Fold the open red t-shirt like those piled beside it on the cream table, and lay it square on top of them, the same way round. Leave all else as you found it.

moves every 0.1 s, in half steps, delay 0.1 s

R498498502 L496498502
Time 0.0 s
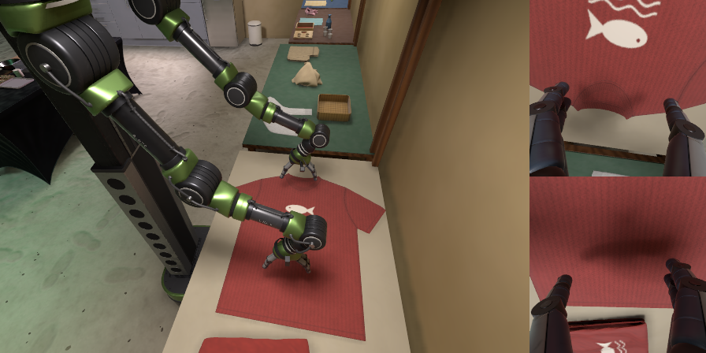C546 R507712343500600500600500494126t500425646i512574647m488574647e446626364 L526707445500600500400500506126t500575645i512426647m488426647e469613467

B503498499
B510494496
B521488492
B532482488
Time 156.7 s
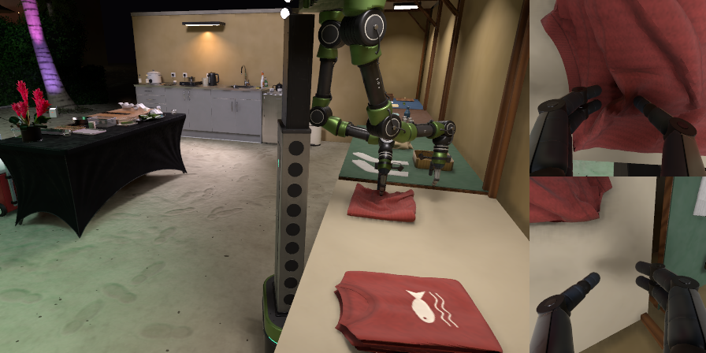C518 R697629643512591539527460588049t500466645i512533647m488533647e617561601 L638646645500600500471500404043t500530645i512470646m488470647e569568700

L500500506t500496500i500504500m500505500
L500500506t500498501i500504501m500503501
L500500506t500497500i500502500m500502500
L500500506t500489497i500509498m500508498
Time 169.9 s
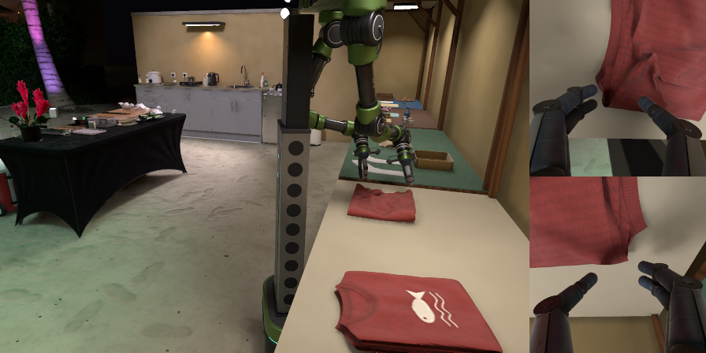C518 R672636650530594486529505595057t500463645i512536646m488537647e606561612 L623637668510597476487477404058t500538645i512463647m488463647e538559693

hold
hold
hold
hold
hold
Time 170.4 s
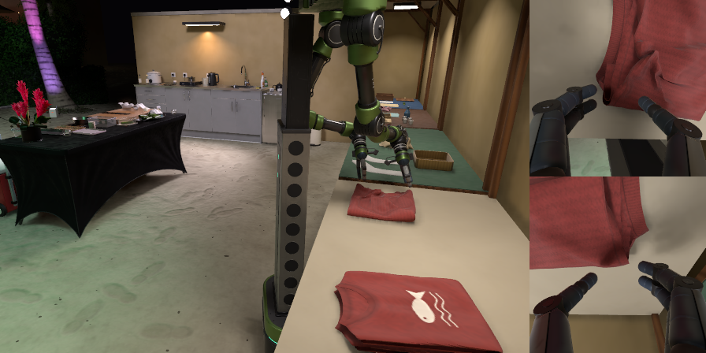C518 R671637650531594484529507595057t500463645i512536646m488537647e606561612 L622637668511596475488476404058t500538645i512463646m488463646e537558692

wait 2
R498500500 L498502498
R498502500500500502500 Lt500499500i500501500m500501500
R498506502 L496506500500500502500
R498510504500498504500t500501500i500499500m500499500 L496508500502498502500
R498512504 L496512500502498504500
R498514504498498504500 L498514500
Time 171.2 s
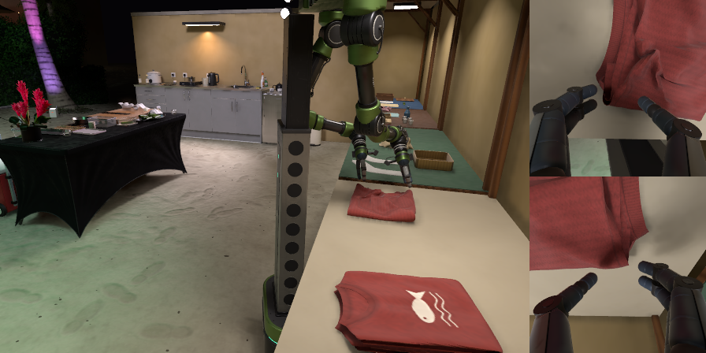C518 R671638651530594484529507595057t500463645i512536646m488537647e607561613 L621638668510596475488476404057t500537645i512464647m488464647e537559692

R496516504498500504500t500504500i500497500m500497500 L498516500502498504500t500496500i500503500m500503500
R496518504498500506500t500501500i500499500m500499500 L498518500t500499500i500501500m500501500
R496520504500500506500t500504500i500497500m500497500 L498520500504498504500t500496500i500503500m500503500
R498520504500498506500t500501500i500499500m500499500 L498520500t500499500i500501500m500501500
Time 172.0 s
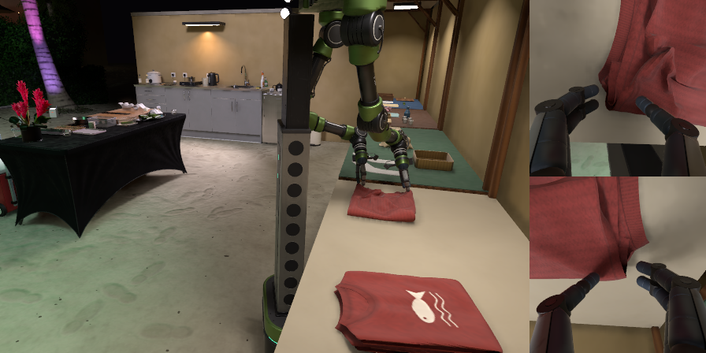C518 R671644652525595483527510596051t500465646i512534646m488534647e610558618 L621644669507597478491478403051t500534646i512466647m488466647e539560693

R498526500498500506500t500501500i500499500m500499500 L498524498504496504500
R498526500500500506500 L498526498
R498524498t500504499i500497499m500496499 L500524498502498502500i500501500m500501500
R498522498500498504500t500501500i500499500m500499500 L498522498502498502500
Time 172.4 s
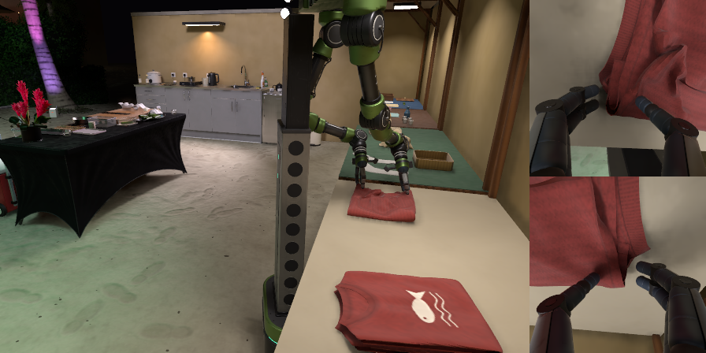C518 R671648653523596482527511596050t500466646i512533646m488533647e614556621 L621648669505598480493480402050t500534646i512467647m488467647e541560694

R498518498 L498518498m500501500
R498514498 L498514498
R498508498500500502500t500499500 L498510498
hold
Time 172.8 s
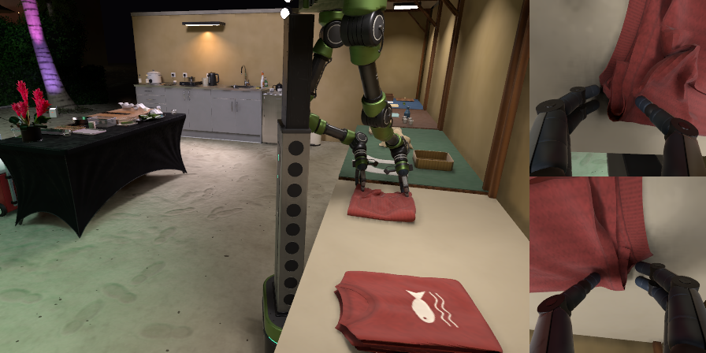C518 R671651652521596482526512596048t500467645i512532646m488532647e616554624 L621651668505598480495481402049t500533646i512467647m488467647e542561694

R498502498
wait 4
R498502498t500501500m500499500 L498500498t500499500i500501500m500501500
R496504496t500507499i500495499m500495499 L498502496500500502500t500495499i500504499m500504499
R496504496498500500500t500515497i500489498m500488498 L498502494498500502500t500497500i500503500m500503500
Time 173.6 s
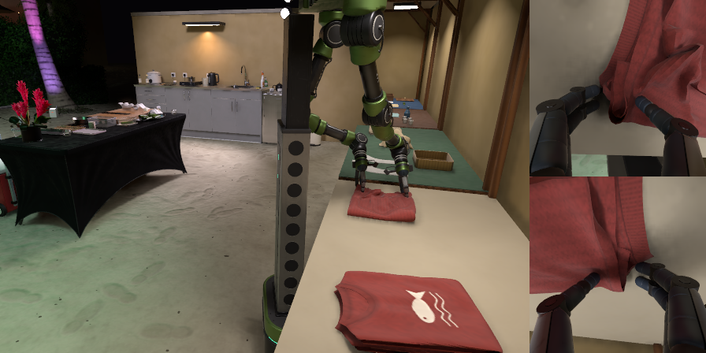C518 R671652652520596482526512596049t500466645i512532646m488532647e617553624 L621652668505598480495481402049t500533646i512467647m488467647e543561695

R496504494498500502500t500523493i500482496m500482496 L500502494t500496499i500503499m500503499
R496502494t500522493i500482496m500482496 L500502494498502500500t500489498i500509499m500509499
Rt500513496i500488498m500488497 L500502494498502500500t500480494i500515497m500515497
R496498494t500502501i500496500m500496500 L500500494496502500500t500477492i500518495m500518495
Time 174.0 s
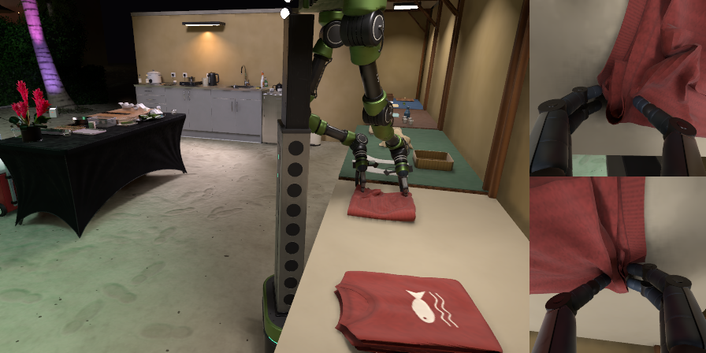C518 R670652652520596482526513596014t500486640i512518643m488517644e617552625 L621652668504598479495480402040t500528645i512472646m488472646e543561695

R496498494498500502500t500496504i500500502m500501502 L498500494t500481493i500516496m500516496
Rt500494504i500503502m500504502 Lt500490498
R496500494t500493503i500504502m500506502 L498500494498502500500t500498502i500504501m500503501
Rt500492503i500505502m500506502 Lt500501503i500501502m500501502
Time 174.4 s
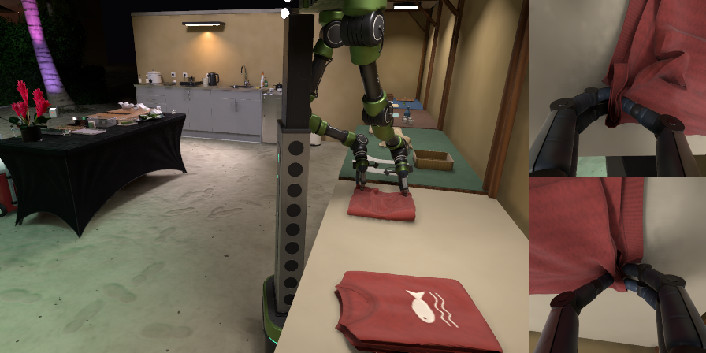C518 R670652651519596481526514596012t500486642i512516645m488514644e617553625 L621653667504597478494478403005t500509639i512487643m488488643e544562695

R496500494t500495503i500502502m500503502 L500500494496502500500t500503502m500500501
R496500494498500502500t500497502i500502501m500502501 L500502494t500503503i500501501m500500501
Rt500503500i500498500m500497500 L500502494496500502500t500503502i500501500
R496502494t500510497i500493498m500492498 L498502494t500503502i500499500m500499501
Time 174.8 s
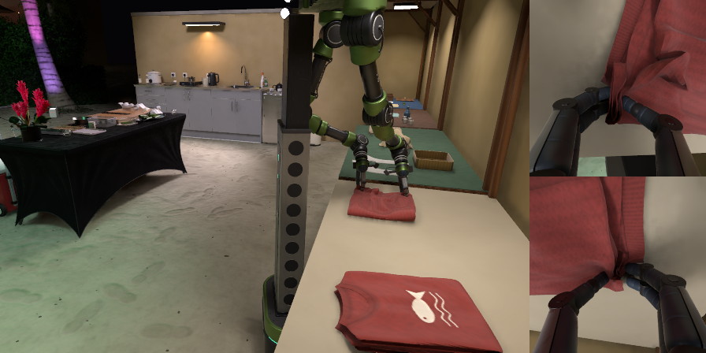C518 R670652651518596480526514596022t500480645i512519646m488519646e617553624 L621653666503597476493476403008t500511642i512486645m488487645e545562694

R496502494t500515494i500489496m500488496 L498502494498500502500t500505502i500498501m500497501
R496502494t500516493i500487496m500487496 L498502494498502500500t500502501i500501500m500500501
R496500494498500500500t500511495m500491497 L498500494498502500500t500497499i500504499m500503499
R496500494498500502500t500503500i500496500m500498500 L500500494496502500500t500491497i500509497m500508497
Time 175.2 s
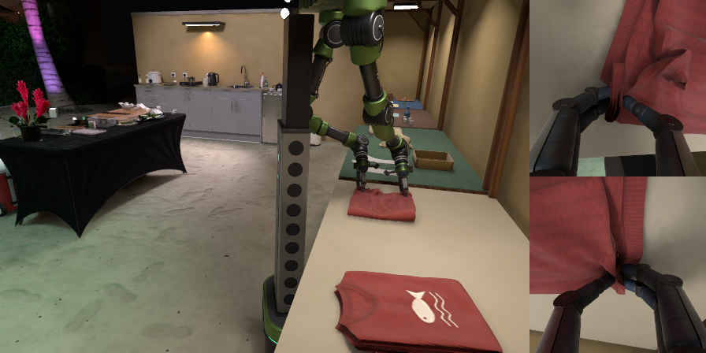C518 R669653650518596480526516595004t500491642i512512644m488511644e617552625 L621653666502597475493475403012t500514644i512485646m488485646e545562694

R496500494t500501501i500497500 L500502494t500486494i500513495m500512495
Rt500505498i500494498m500496499 L500502494t500484492i500514494m500514494
R496502494t500509496i500491496m500492497 L500502494498500500500t500484492i500514494
R496502496498500502500t500512495i500488496m500490497 L500502496498502500500m500512495
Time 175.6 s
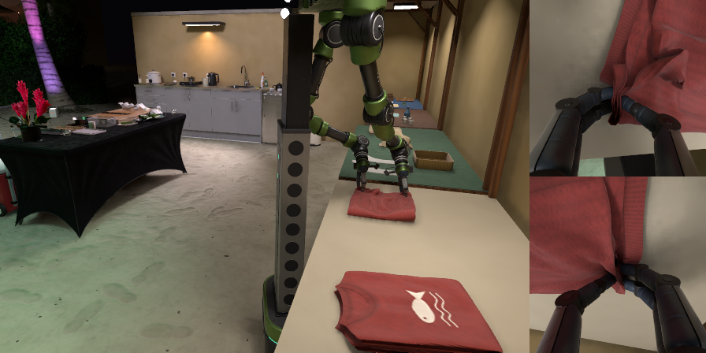C518 R669653650517596479526517595003t500491642i512512645m488510644e618552625 L621653665502596473492473404003t500509642i512489645m488490644e546562694

Rt500513494i500487495m500489496
Rt500515492i500486494m500488495 L500502500498502502500
R496500498t500516492i500485494m500488495
R498500500 L500500500498500502500
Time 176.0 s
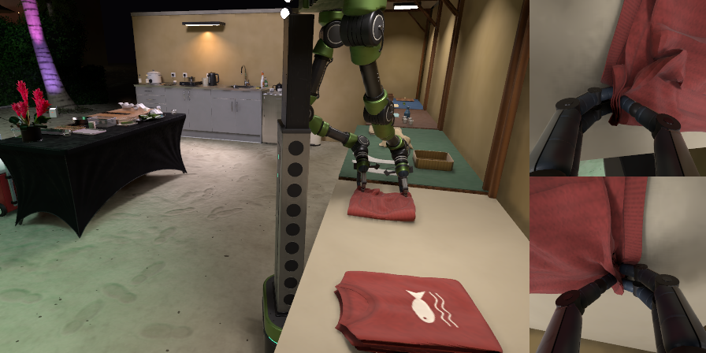C518 R669653649516596478525518595001t500492642i512511645m488508644e619551626 L622653665502596472492472404002t500509642i512489645m488490644e547563694

L498500500498500500500
Rm500488495
hold
hold
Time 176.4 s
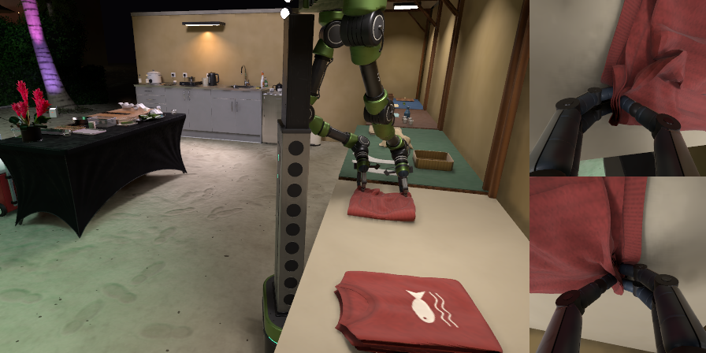C518 R669653649516596478525518595000t500492642i512510645m488508644e619551626 L622653665501596470492471405002t500509642i512489645m488490644e547563694

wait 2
R498496498502500500500 L498498498504500500500
R498492498504500500500 L498494496508502500500
R498486496510500502500 L496486496514502498500
R496480494512500502500 L496482494518504498500
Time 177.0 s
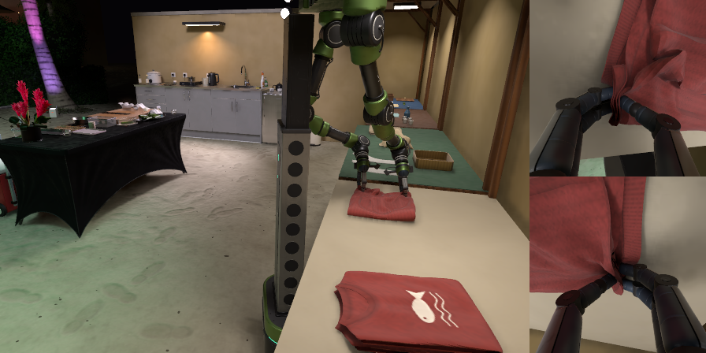C518 R669652650516596479525517595000t500492642i512510645m488508644e618552625 L622652665501596472491472404002t500509642i512490645m488490644e547563694

R498474494516502500500 L496476494520504498500
R496472492516502500500 L496474494520504498500m500512495
R498472492518500498500t500511495i500490496m500492497 L496474494520504496500t500485493
R498472492518500500500t500505499i500495498m500497499 L496474492520504496500
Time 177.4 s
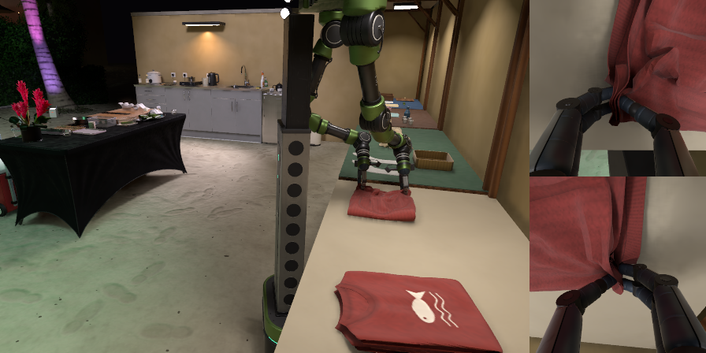C518 R669649649515598486526510596000t500492642i512510645m488508644e613557617 L621649664501598482489483402001t500508642i512490644m488490644e544562698

R498474492518500498500t500504499 L496474492522504496500m500513495
R498474492518500498500 L496474492522506496500i500514495
R496476490518500498500t500505498 L494474492522506496500
R496476492518500498500 L494474490520506496500i500514494
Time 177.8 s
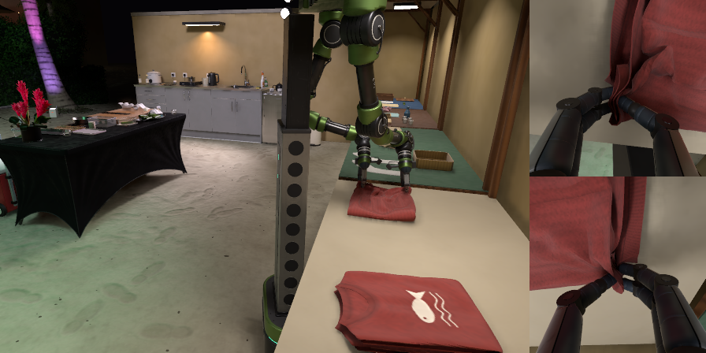C518 R669645648516599496526500597001t500492643i512511646m488508645e608562610 L621645664503600494486494401000t500507642i512490645m488490645e543561704

R496476490518500498500 L494474490520504496500t500485493m500514494
R496478490518500498500 L494476490520504496500
R496482490516500498500 L494478492518504498500i500514494
R498484494512500498500 L496482492514504498500
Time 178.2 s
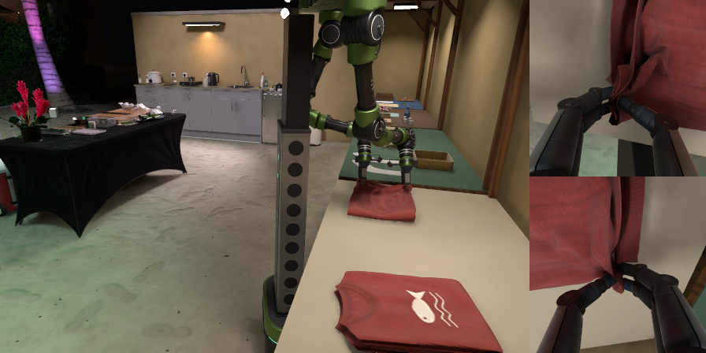C518 R668641647516599505526491596001t500492643i512511646m488509645e603564604 L620642663505600505484505401000t500507642i512490645m488490645e544561709

R498490496508500498500 Lt500485492i500515493
hold
hold
hold
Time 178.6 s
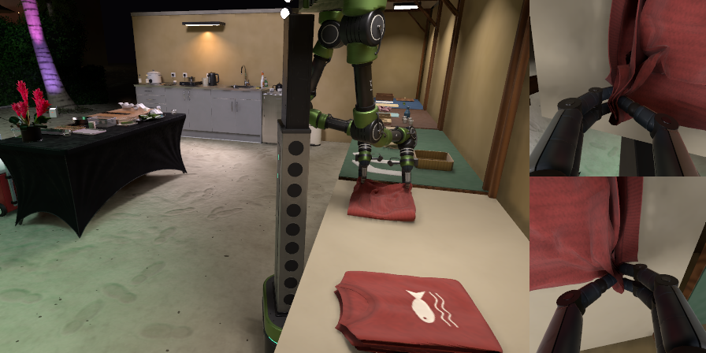C518 R668640647517598510526486596001t500492643i512511646m488509645e601565601 L620640662505599509482510402000t500507642i512490645m488490645e546561712

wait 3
R498496498500510500500 L498496500506510498500
R498492498502520500500 L498492498510518498500
R498488498504520500500 L498488498512518498500
R498486498508514498500 L498486498512512498500
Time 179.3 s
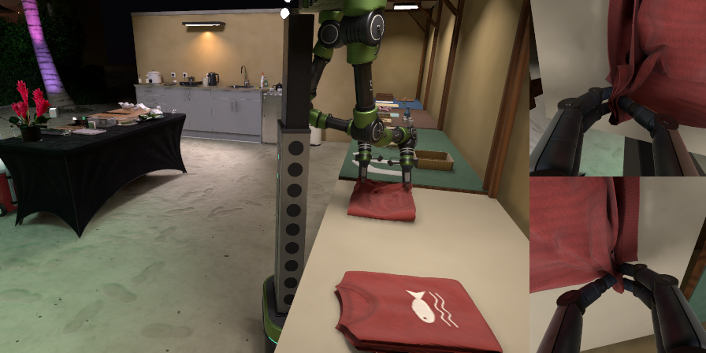C518 R668639647518598509531486594000t500492643i512511646m488509645e601565601 L620639662506599512477513403000t500507642i512490645m488490645e547561713

R498484496510506498500 L500484498512506498500
R500480494512502496500 L500480498514504498500
R500476494516500496500 L500476498516504496500
R502474494518500496500 L502474500518504496500
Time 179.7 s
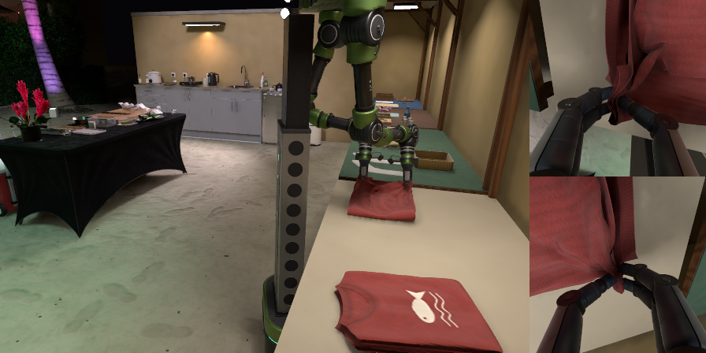C518 R668636646520597515535479591000t500492643i512511646m488509645e599566599 L620636662508598519473521406000t500507642i512490645m488490645e550562714

R502472494520502496500 L502472500518506496500
R502470494520502494500 L504470500520506496500
R502468492522502494500 L506466500522508496500
R504464490524502494500 L508464502524508494500
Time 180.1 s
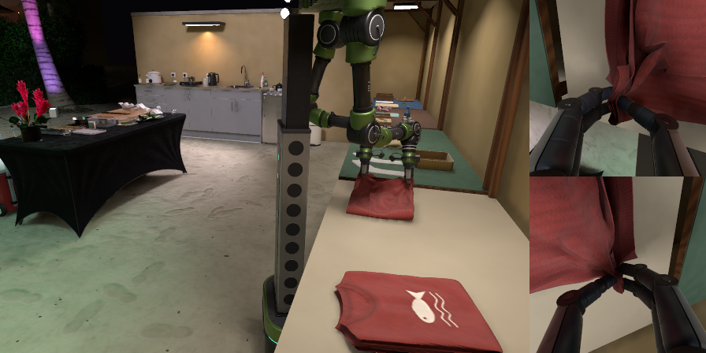C518 R669633646521595523535470589000t500492643i512511646m488509645e596567596 L621633663511596527471529409000t500506642i512490645m488490645e552562715

R506460488524502494500 L510462502526510494500
R508458486526504492500 L510460502526510492500
R508456486526504492500 L512458502526512492500
R510456488526506492500 L514456504526512490500
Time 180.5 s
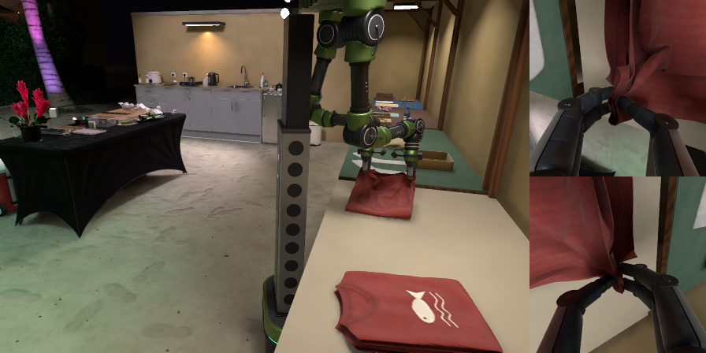C518 R670627644525590535535458584000t500492643i512511646m488509645e592568591 L623627663515591539468542415000t500506642i512490645m488490645e557564715

R508456486526506492500 L516456506524514490500
R510456488524506492500 L516456506524514490500
R510458486524506492500 L520456506522516490500
R514458486522508494500 L522458508522516490500t500486493
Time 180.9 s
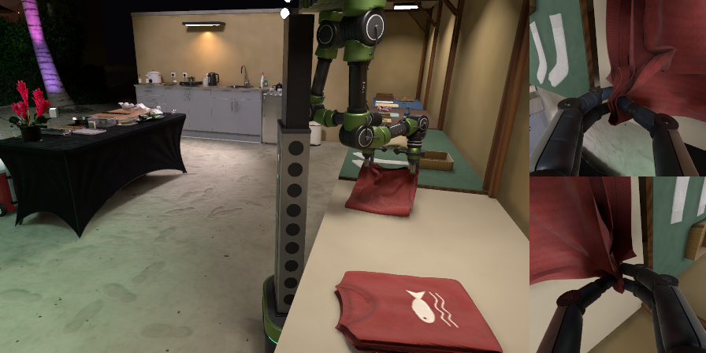C518 R672620643530584546535446576000t500492643i512511646m488509645e587568588 L626620664523584549464554424000t500506641i512490645m488490645e561565715

R516458484522510494500 L528458510520518490500
R518458482522512494500 L532458512520520488500
R520458482522514494500 L536458512518522488500
R520458482520514492500 L538460514518524488500
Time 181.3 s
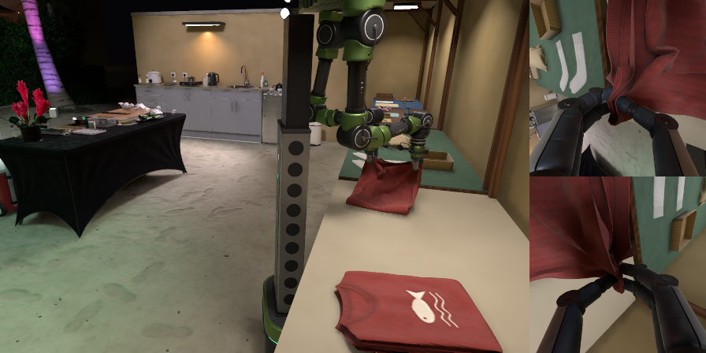C518 R675613640535577554537436567000t500492643i512511646m488509645e585568586 L631613666533577555461564434000t500506641i512490646m488490645e564565713

R520458482520516492500 L540460514516524488500
R520458484518516492500 L542460516516524488500
R522458482516516490500 L542458514516522488500
R522458484516516490500 L542458514516522488500
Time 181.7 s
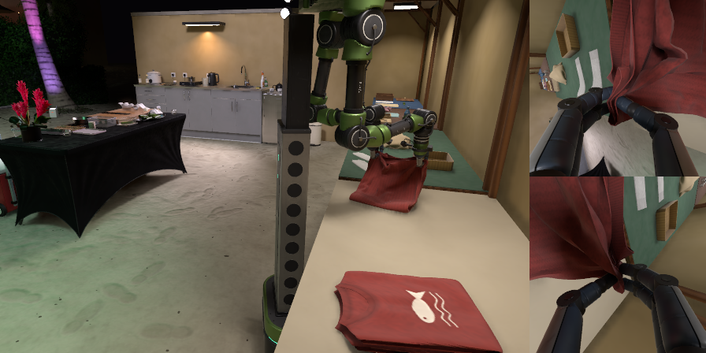C518 R679607638542569559540428557000t500492643i512510646m488509645e582568585 L638607668545570556457572445000t500506641i512490646m488490645e564566712

R522458484516516488500 L542458512514522488500
R520458484514518488500 L544456510514522488500
R520456484514518488500 L544456510512522488500
R520456484512518488500 L544456508512520486500
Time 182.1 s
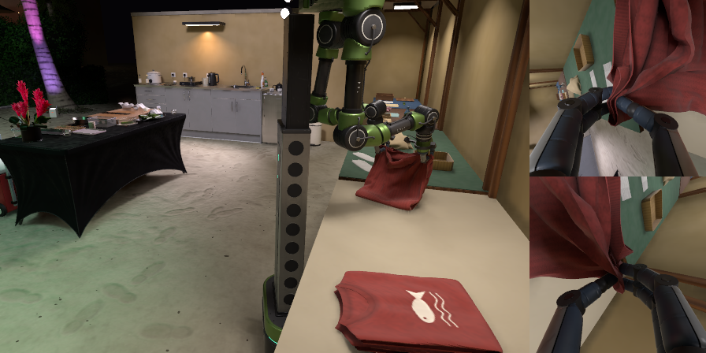C518 R683601635551562560540421547000t500492643i512510645m488509645e581568584 L645601670555563555456578456000t500505641i512490646m488490645e565566711

R522454484512518488500 L544456508512520486500
R522454484512518488500 L546454508510520486500
R522454484512518488500 L546454508510520486500
R522456484510516488500 L548454508510520488500
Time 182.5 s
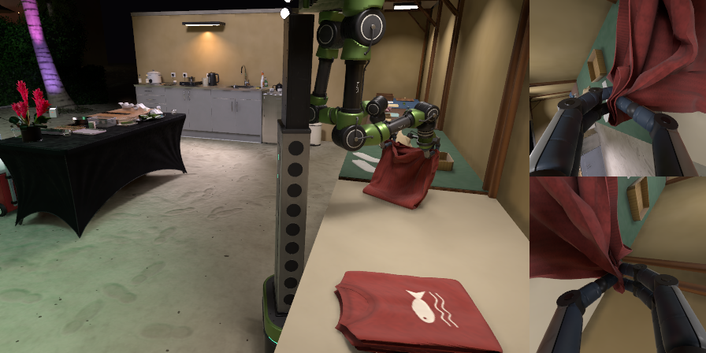C518 R686594633560555558539416538000t500492643i512510645m488509645e579568584 L652594672565555552457583465000t500505641i512490646m488490645e565566709

R522456484510518488500 L548456506510520488500
R524456484508518488500 L550456506508520488500
R522456484508520490500 L550458504508520488500
R522456484508520490500 L552456504508520488500
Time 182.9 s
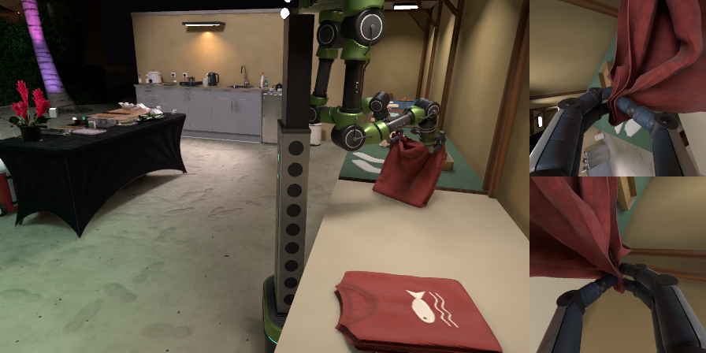C518 R691587630569548555537412530000t500492643i512510645m488509645e578568584 L661587673574549547459587474000t500505641i512490646m488490645e565567708

R522456484508520490500 L554456504506520488500
R524458484508520488500 L554458502506520488500
R524458484506520488500 L556458502506520488500
R524458484506520490500 L556458500506520488500
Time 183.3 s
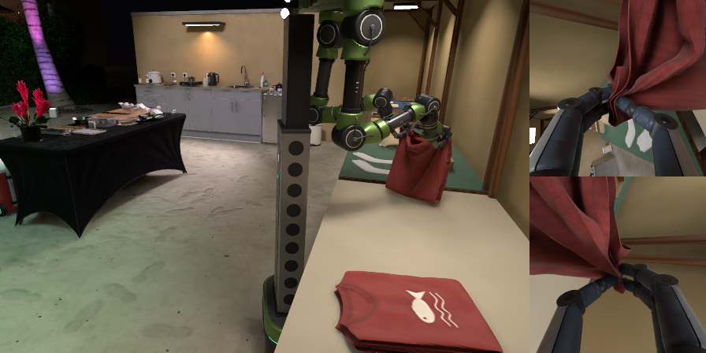C518 R695580628577542549535409522000t500492643i512510645m488509645e579568584 L669580673581543540462590481000t500505641i512490646m488490645e566567705

R524458484506520490500 L558458500504520488500
R524460484506520490500 L558460500504522488500
R526460484504520490500 L560460498504522488500
R526462484504520490500 L560460496504522490500
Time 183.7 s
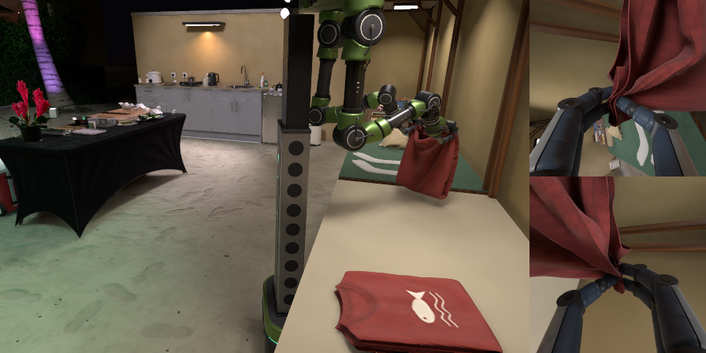C518 R700573625584536540532407515000t500492643i512510645m488509645e580568584 L680573673588536531466593488000t500505641i512490646m488490645e569568701

R526462484504522490500 L560462496504520490500
R526466482504522490500 L562464494502520490500
R528466482504522490500 L562468492502520490500
R528468480502520492500 L562468490502520490500
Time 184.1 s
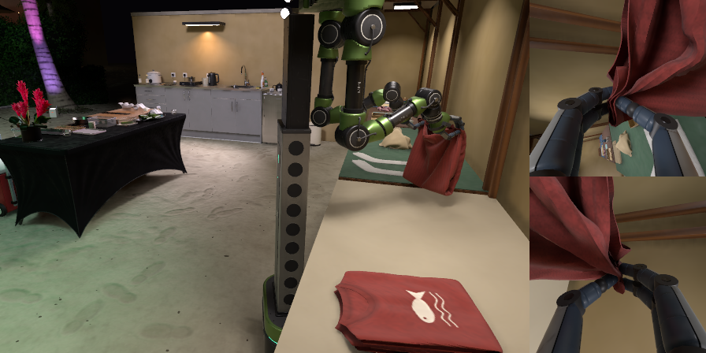C518 R704569622589531532529405510000t500492643i512510645m488509645e582568585 L689569672592532523469595493000t500505641i512490646m488490645e573568699

R528470482502518492500 L560470490502520492500
R526474482502518492500 L558472490502518492500
R524476482502516494500 L554476490500516494500
R522478484502516494500 L550478488500516494500
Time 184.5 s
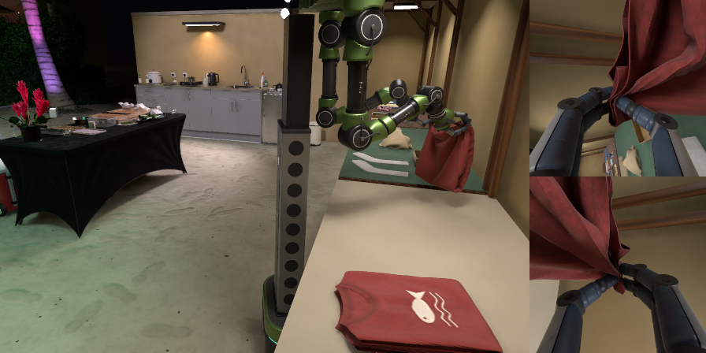C518 R708564619593527523526404506000t500492643i512510645m488509645e585568586 L699564670595527513473596496000t500505641i512490646m488490645e578568696

R522480484500514494500 L546480488500514494500
R520484486500514494500 L542482488500514494500
R518484486500512496500 L538484490500512496500
R516486488500512496500 L534486490500510496500
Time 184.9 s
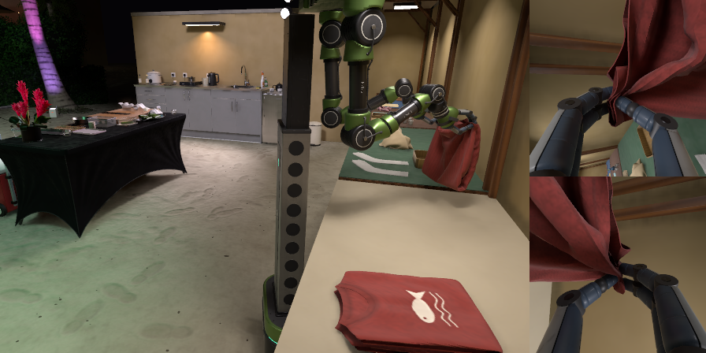C518 R712561617596524516524403504000t500492643i512510645m488509645e588568587 L706561668597525506475597498000t500505641i512490646m488490645e584568693

R512486490 L530488490500510496500
R510490490500508498500 L526490492
R508490492500506498500 L522490492500508498500
R508492494502506498500 L516492494
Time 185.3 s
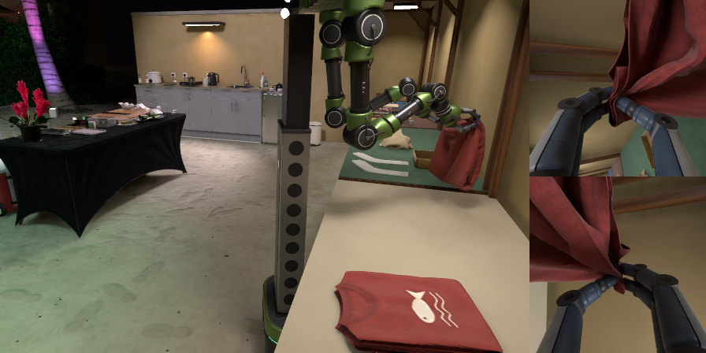C518 R715560615597523512523403503000t500492643i512510645m488509645e590568587 L712560667597523501477597500000t500505641i512490646m488490645e588568692

R504494496
L504496498500502498500
L500498500
hold
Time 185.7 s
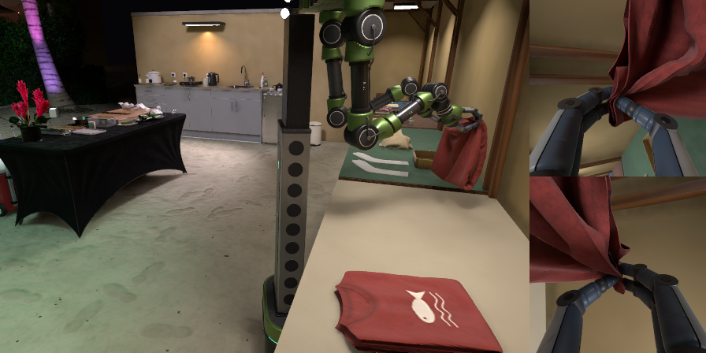C518 R716559614597522510522403502000t500492643i512510645m488509645e591568587 L714559666597523499477597500000t500505641i512490646m488490645e590567691

hold
hold
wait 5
B499498500
B497495499
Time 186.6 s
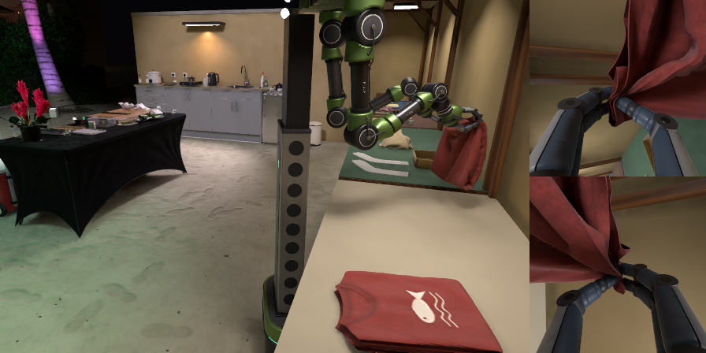C518 R716559614597522510522403502000t500492643i512510645m488509645e591568587 L714559666597522499478597500000t500505641i512490646m488490645e590567692

B495489499
B492483498
B489477497
B486473496
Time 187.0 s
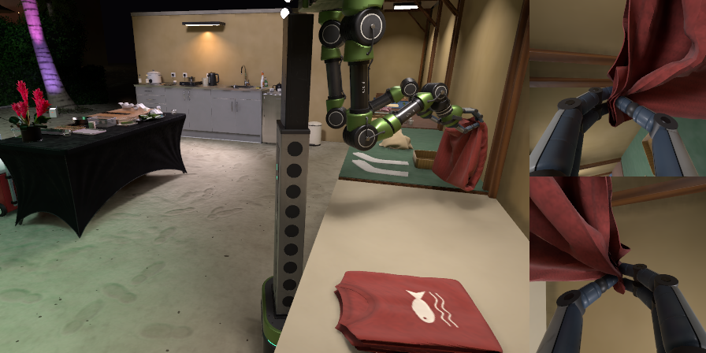C518 R714559609597523509522403502000t500492643i512510645m488509645e589568583 L712559661597522498478597500000t500505641i512490646m488490645e588567688

B484468496
B482463495
B479458494
B477454494
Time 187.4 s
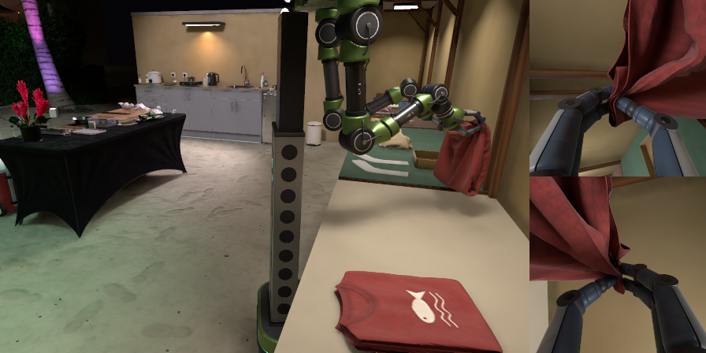C518 R707559593597522508522403501000t500492643i512510645m488509645e583568570 L705559644597522497478597500000t500505641i512490646m488490645e583567674

B475450494
B473447493
B471444492
B470440492
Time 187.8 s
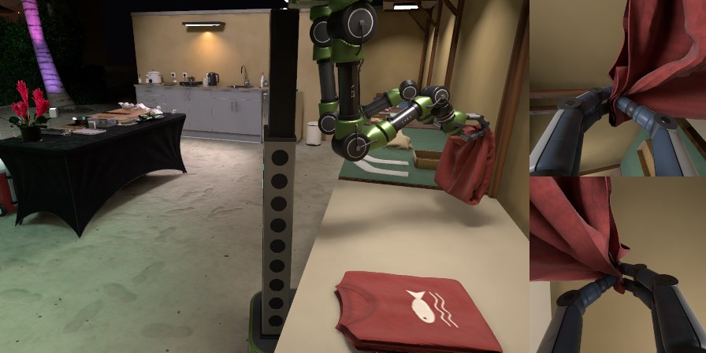C518 R696559569597522506522403501000t500492643i512510645m488509645e572568549 L696559620597522495478597501000t500505641i512490646m488490645e574567653

B469437492
B468435491
B466434491
B466432491
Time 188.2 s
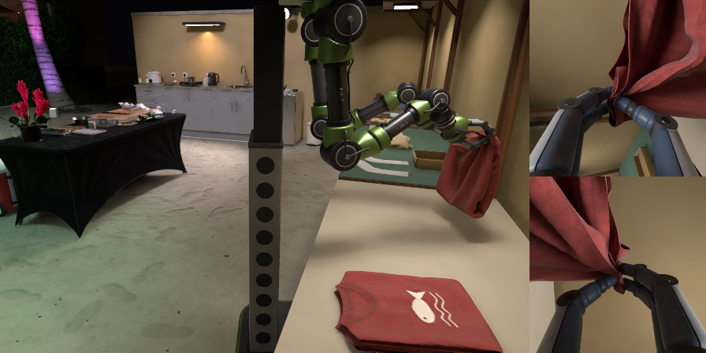C518 R682559539597522504522403500000t500492643i512510645m488509645e558568523 L683559590597522493478597501000t500505641i512490646m488490645e563567627

B465431491
B465430491
B465430491
B465430491
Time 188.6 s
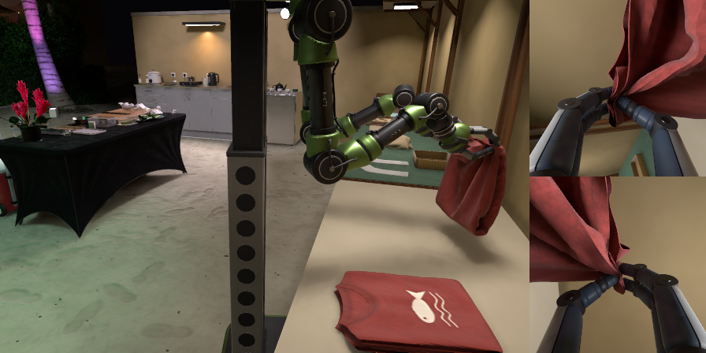C518 R666559506597522501522403500000t500492643i512510645m488509645e542568494 L669559558597522491478597502000t500505641i512490645m488490645e549567598

B465431491
B466433491
B467434491
B468436491
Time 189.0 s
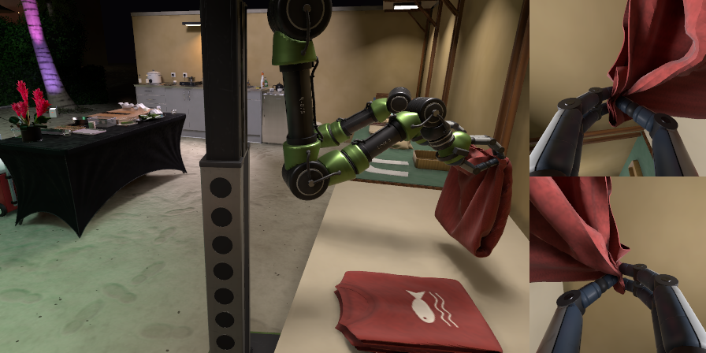C518 R650559474597522499522403499000t500492643i512510645m488509645e525568466 L653559526597522488478597503000t500505641i512490645m488490645e535567569

B469438492
B470441492
B472444492
B473448493
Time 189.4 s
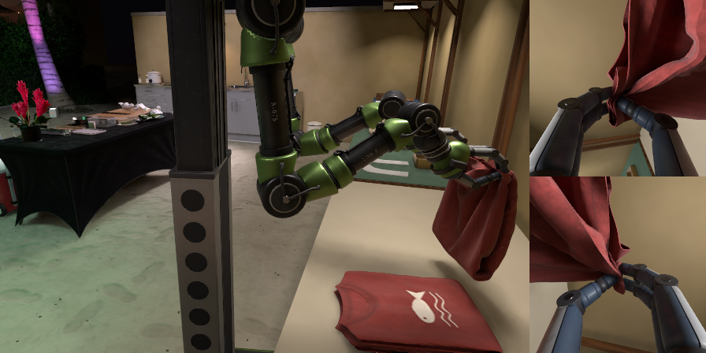C518 R634559447597522496522403498000t500492643i512510645m488509645e509568440 L639559498596522486478597503000t500505641i512490645m488490645e521567544

B476452494
B478455494
B480459494
B482464495
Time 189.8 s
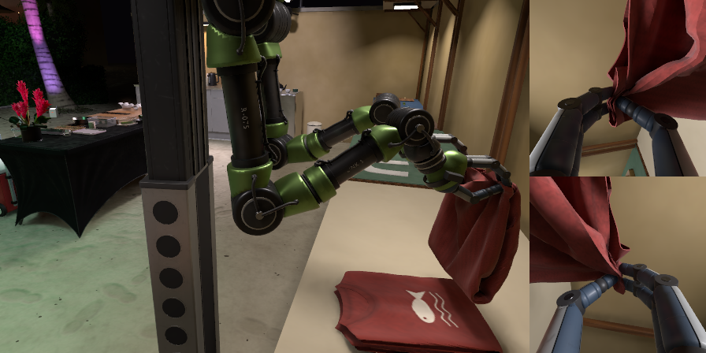C518 R621559425597522495522403498000t500492643i512510645m488509645e496568420 L627559477596522484478598504000t500505641i512490645m488490645e510567523

B485470496
B487475497
R500498506498500500500 B490480498
B492485498
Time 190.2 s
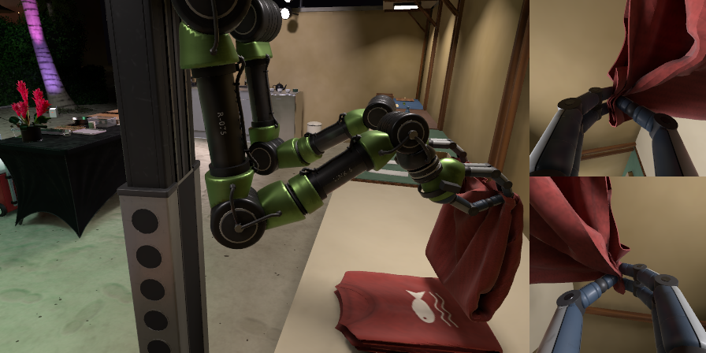C518 R613559412597522494522403498000t500492643i512510645m488509645e487568408 L620559463596522483478597504000t500505641i512490645m488490645e503567511

B495490499
hold
hold
hold
